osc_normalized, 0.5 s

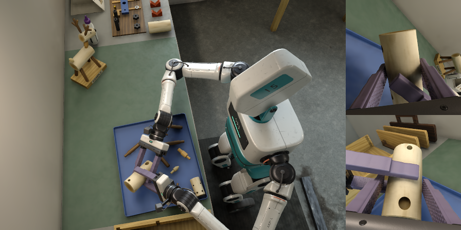R 581 91 136, 54 74 -40, 61 -67 -42, 74. L 588 88 137, 61 -65 -46, 10 -51 86, 62. Base. Camera 510 427 1324, -9 -44 -89, -97 23 -1

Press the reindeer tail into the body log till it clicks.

[-0.372, -0.264, 0.047, -0.263, 0.113, -0.040, -0.16, -0.068, 0.062, -0.013, 0.208, -0.178, -0.157, 0.18, 0.000, 0.000, 0.000]
